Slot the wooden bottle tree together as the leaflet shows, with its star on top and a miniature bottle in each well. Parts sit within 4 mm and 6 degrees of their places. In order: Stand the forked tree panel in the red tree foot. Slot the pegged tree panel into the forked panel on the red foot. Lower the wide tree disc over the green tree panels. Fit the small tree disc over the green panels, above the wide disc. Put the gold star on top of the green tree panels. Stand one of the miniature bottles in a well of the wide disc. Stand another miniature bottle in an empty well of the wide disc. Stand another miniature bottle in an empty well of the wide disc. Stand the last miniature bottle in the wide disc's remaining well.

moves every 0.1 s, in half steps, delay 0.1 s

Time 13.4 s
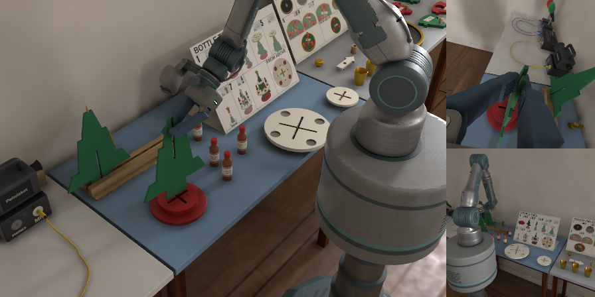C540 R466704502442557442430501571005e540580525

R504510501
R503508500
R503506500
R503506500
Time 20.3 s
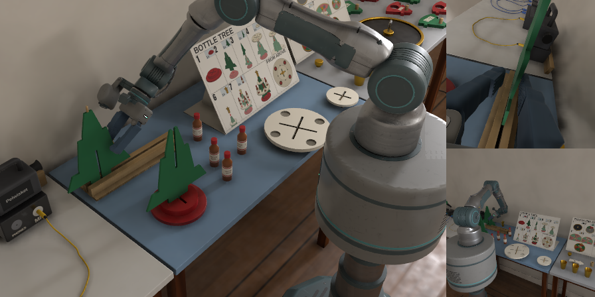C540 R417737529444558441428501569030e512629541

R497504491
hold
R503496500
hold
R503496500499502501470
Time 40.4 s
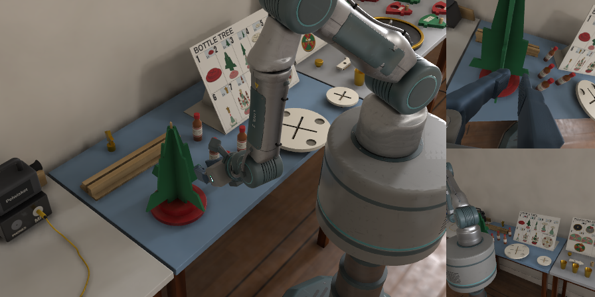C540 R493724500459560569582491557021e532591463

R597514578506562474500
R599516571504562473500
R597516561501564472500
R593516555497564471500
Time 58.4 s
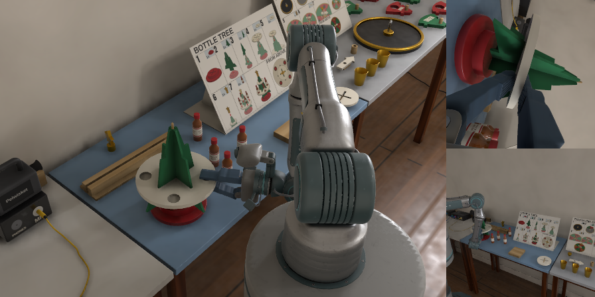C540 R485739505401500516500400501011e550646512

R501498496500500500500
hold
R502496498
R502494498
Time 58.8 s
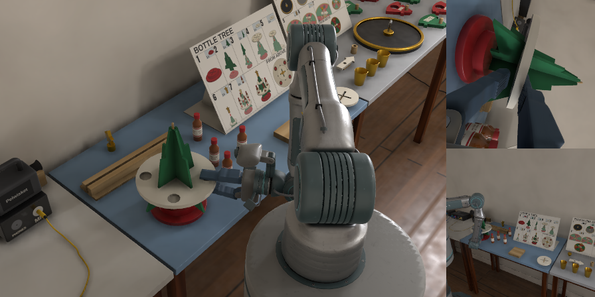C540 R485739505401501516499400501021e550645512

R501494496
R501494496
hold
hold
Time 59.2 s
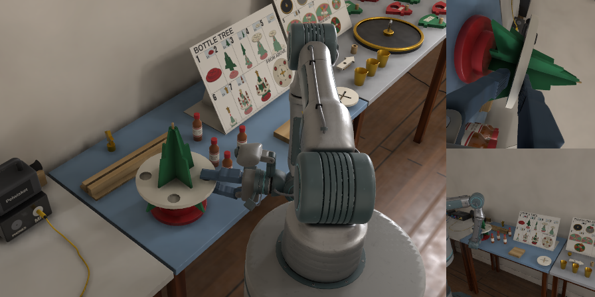C540 R485738505401501516499400501021e550645512

hold
R527498493500500500496
R557496490
R579494488502500502500
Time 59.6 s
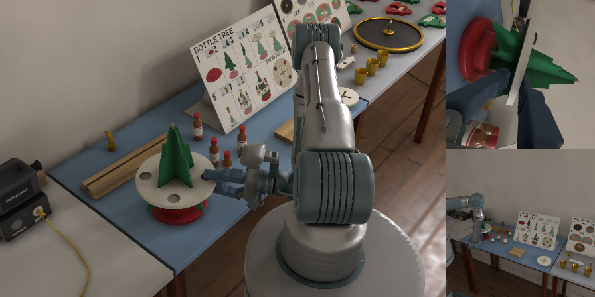C540 R489738504401501516499400501018e553645512

R586494493502502502500
R589496523500510498500
R590500556497518496500
R587506581497522497500
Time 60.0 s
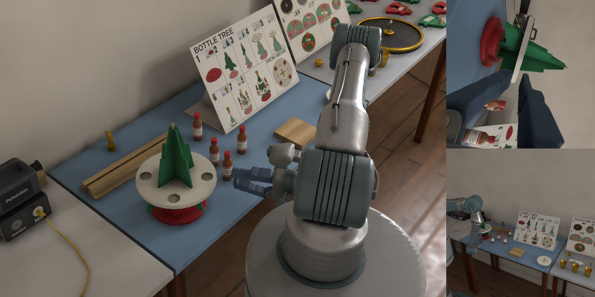C540 R510738510403501524499400502017e578643507

R584510596497526497500
R582510601496528495500
R584508600496528495500
R590506597496528495500
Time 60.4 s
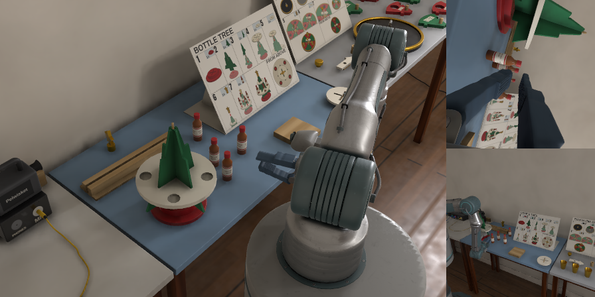C540 R528741531409505541496400505017e588642503

R593504595495528494500
R594504592496528493500
R595504590496528493500
R597506589496528493500
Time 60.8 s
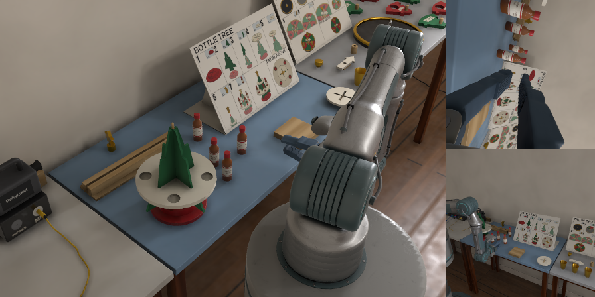C540 R546742549418510556494401509017e593642501

R596506590496528495500
R597508591496530495500
R596512592495532494500
R596512591496532496500
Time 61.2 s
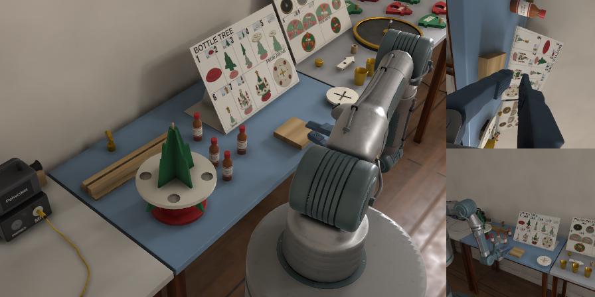C540 R570745572433516573492401514017e599644498

R597510590496532496500
R598506589497532495500
R598500590496534495500
R597498586494534494500
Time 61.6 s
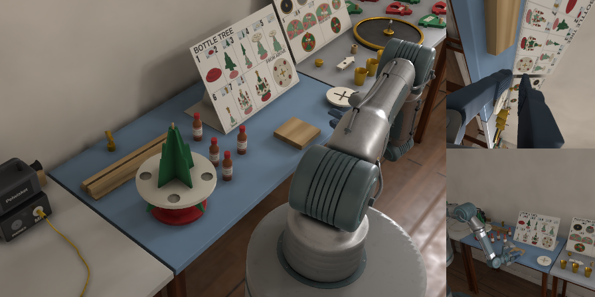C540 R588747589449519584493402518017e600649498

R591500580494532494500
R576508568498528495500
R557520554499524497500
R533526533499516497500
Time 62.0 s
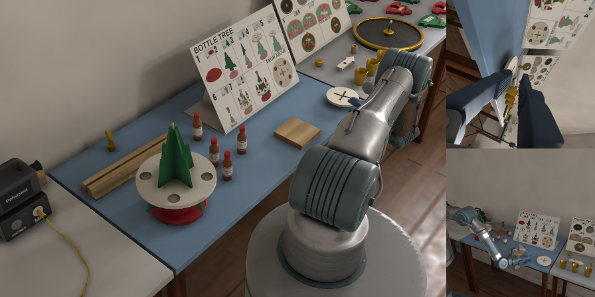C540 R607749606467524592493403523017e600655498

R512524516
R500518506500504500500
R498508501
R498502499
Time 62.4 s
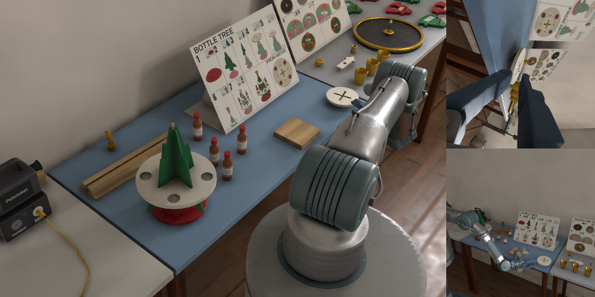C540 R610754610472524593494403524017e599663498

hold
hold
hold
R493510510499500498500
R489522526
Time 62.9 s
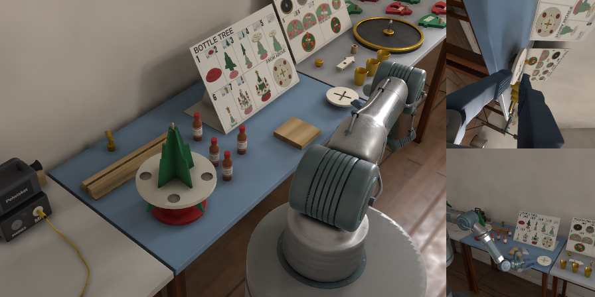C540 R610755610473524593494403524017e599663499

R488516528
R491504523
R491498523
R490502526
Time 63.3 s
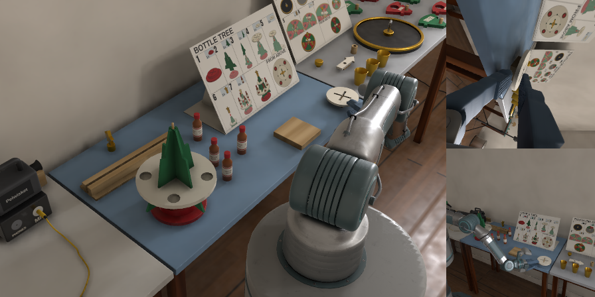C540 R608758616473525593493403524017e596670499

R490502526
R491498524
R493498519
R496498513
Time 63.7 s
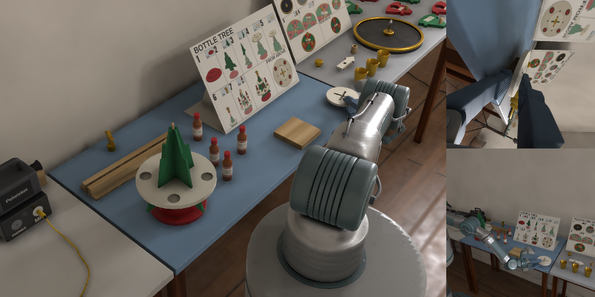C540 R606759622473525593493403525017e593677500

hold
hold
hold
R499496498502502501483
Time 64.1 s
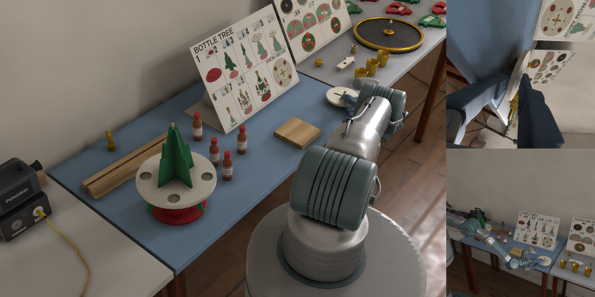C540 R605759624473526593493403525017e592679500

hold
hold
hold
R500500494
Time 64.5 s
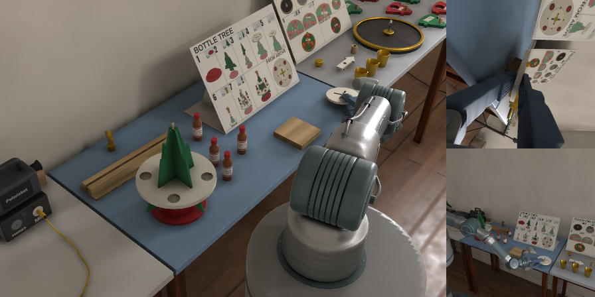C540 R605758625474524593494403523008e592679500

hold
R500500494498500499500
R502492494502500501500
R502480494507500504500
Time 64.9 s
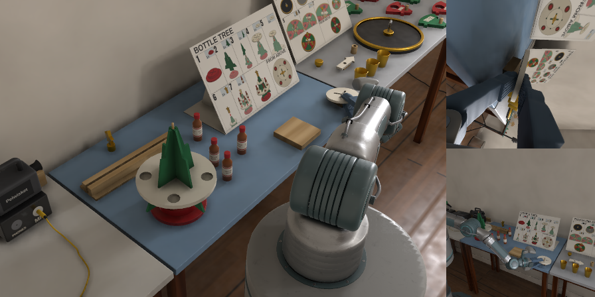C540 R605758625473523594494403522007e592679500

R502466494515500506500
R501452496521500506500
R499452496522500504500
R499456496519500505500
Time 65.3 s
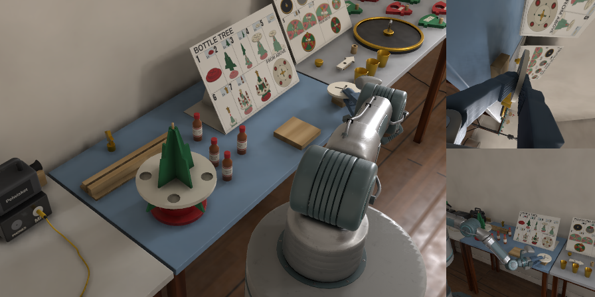C540 R605751625473511596498401511007e592679500

R499466496513500504500
R501478496510500503500
R499484498
hold
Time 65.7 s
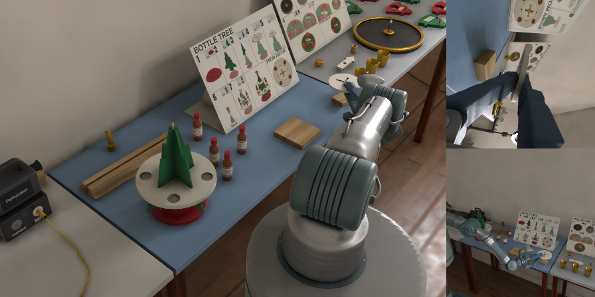C540 R605746625473502596500400502007e593679500

hold
hold
R501496496
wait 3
R495468495502498501500
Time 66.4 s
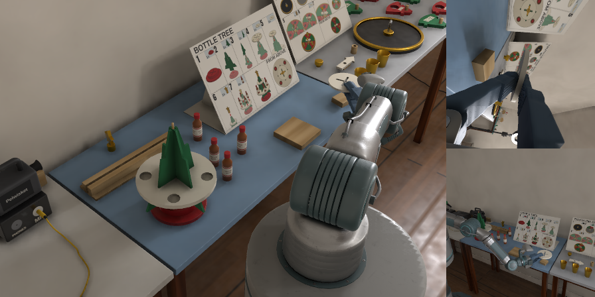C540 R605745625473502596500400502007e593678500

R484442489502494501500
R458432472500486500500
R429440452500478500500
R405452436500472500500
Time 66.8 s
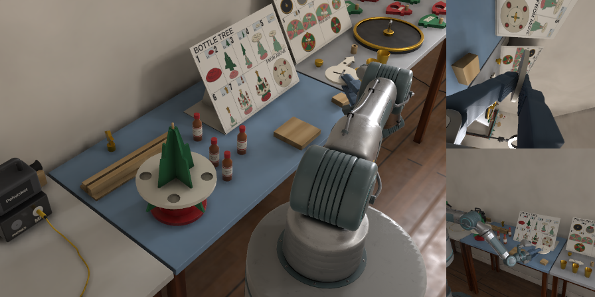C540 R597733619465501594500400501007e593660502

R394464424502466501500
R389468418502464501500
R390468416501466503500
R391462416500468500500
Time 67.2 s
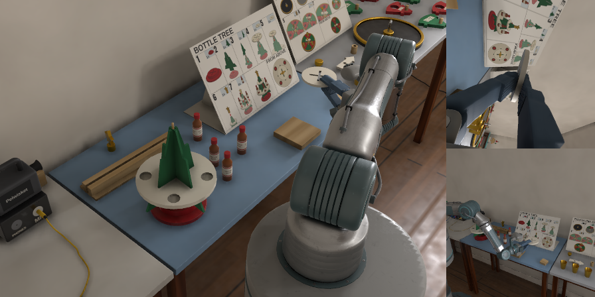C540 R574726602444501583501400501007e590644503

R395456416500468500500
R397452414500468500500
R398452413500470500500
R401450412501470501500
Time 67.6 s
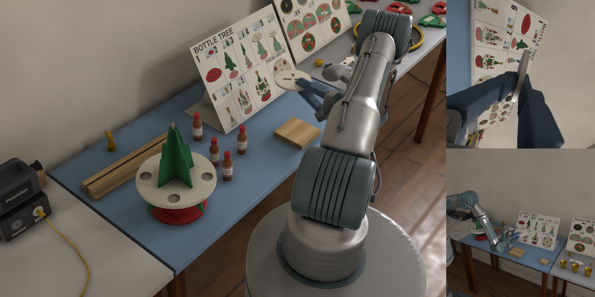C540 R555718587430501572500400502007e586633502

R401450412501470501500
R403454410500472500500
R403456409500472500500
R404456407501472502500
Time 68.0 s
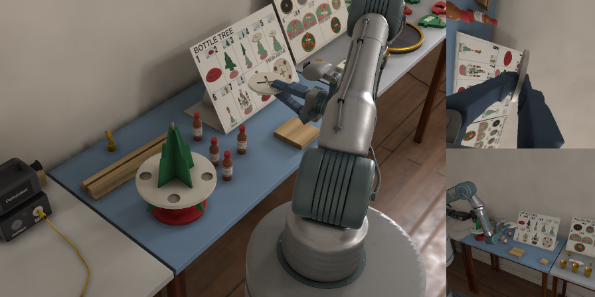C540 R534708568418501557500400502007e579619500

R403458406501470502500
R404460406501470502500
R405458403501472502500
R406458403501472502500
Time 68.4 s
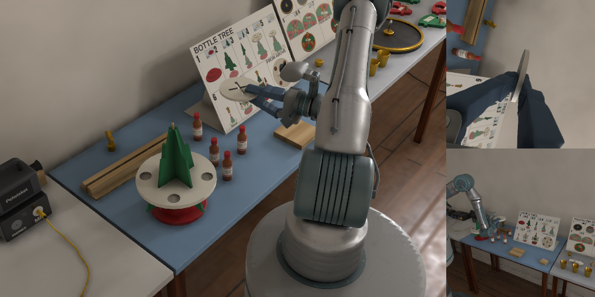C540 R513700548408500539500400501007e569609498

R408458402501472502500
R408456403500472500500
R410454402500472500500
R412458405502472501500
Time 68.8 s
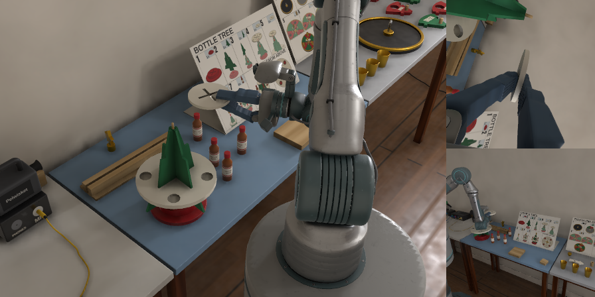C540 R493690528402500521500400502007e557599494

R418464406502474502500
R429480416502476500500
R444496428500480500500
R467512454500488500500
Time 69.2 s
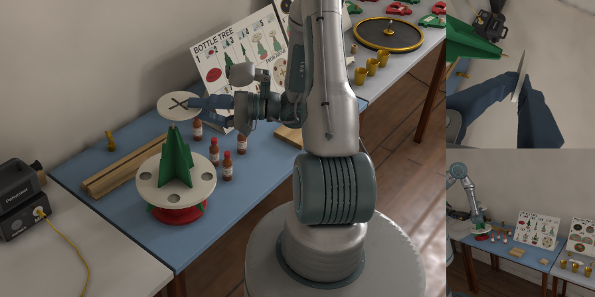C540 R477685509400500504500400500007e545591489

R485522476500494500500
R496518490
R498510494
R498502494
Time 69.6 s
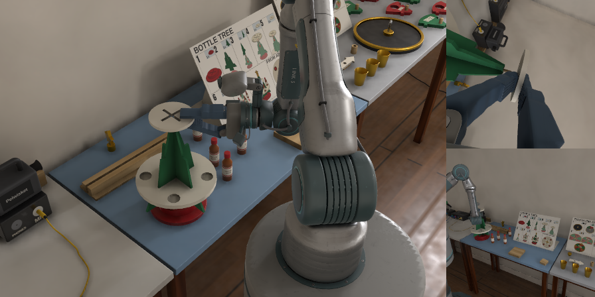C540 R474689505400500500500400501007e541595491

hold
hold
hold
R502502496
R504508494
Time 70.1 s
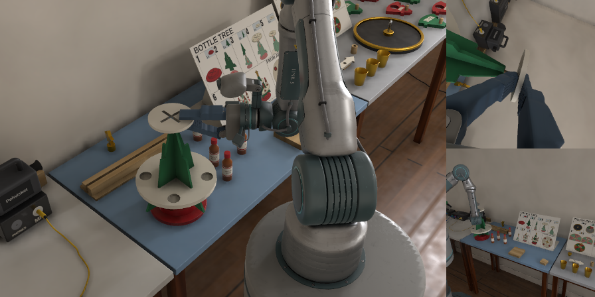C540 R473689504400500500500400501007e540595492

R502510494
R500510496
R500516496
R502520498
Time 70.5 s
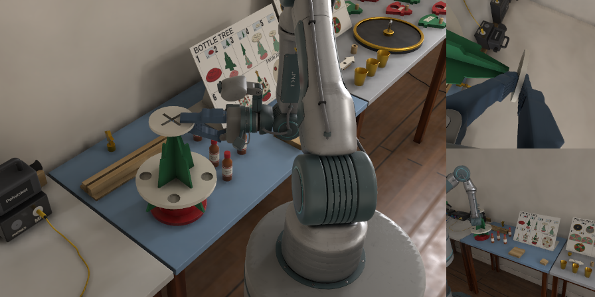C540 R474692504400500500500400501007e540597493

R502518498
R500514498
R500512496
R500510496
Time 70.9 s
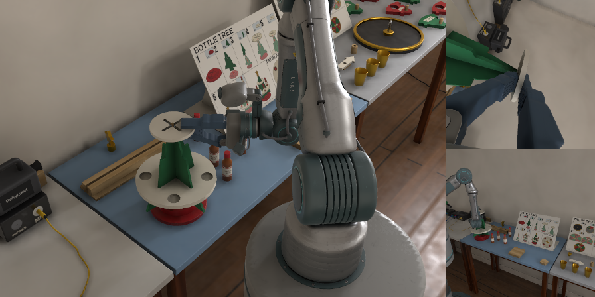C540 R474696504400500500500400501007e540601496

R500506496
R500502496
hold
hold
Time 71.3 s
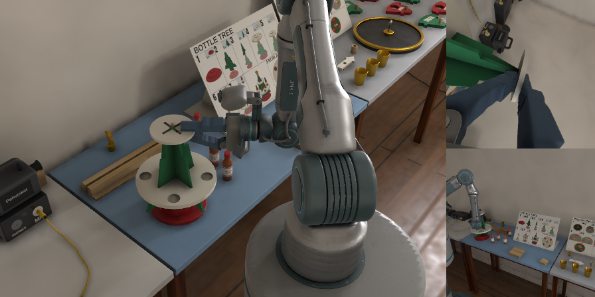C540 R474698504400500500500400501007e540603497

hold
R500506498
R500516498
R500528498
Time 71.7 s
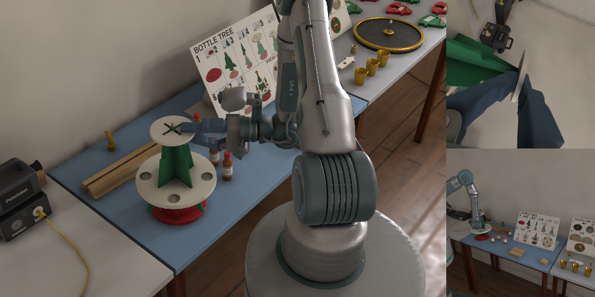C540 R474699504400500500500400501007e540604497

R502534498
R502538498
R502538498
R500534498
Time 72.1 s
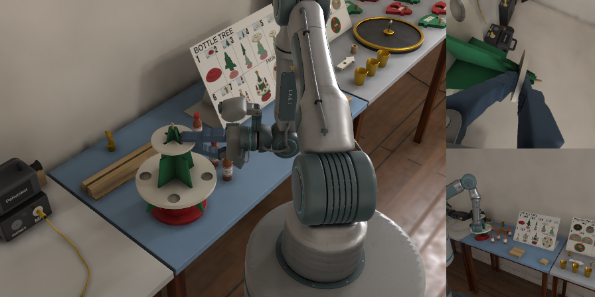C540 R474707504400500499500400501007e540611502

R500530496
R500522496
R502514498
R502508498
